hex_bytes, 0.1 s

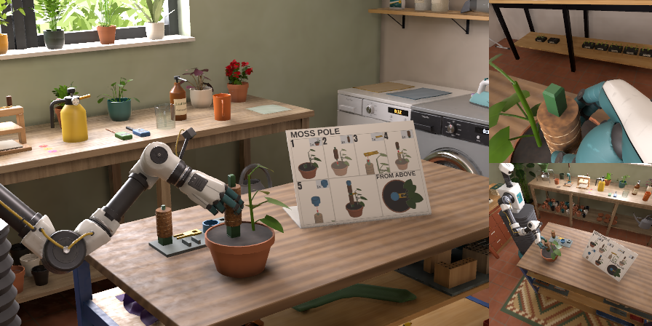R -49 600 1707, 49 73 47, 69 -1 -72, 36, tips 16 22 124, 24 73 126, 5 72 125, -10 43 56, -22 42 51. Base. Camera 1636, -1 28 96, 100 2 0

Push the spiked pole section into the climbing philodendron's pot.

7E57FB82A7EE80D7E7C83800800800800800800800800800800800800800800800800800800
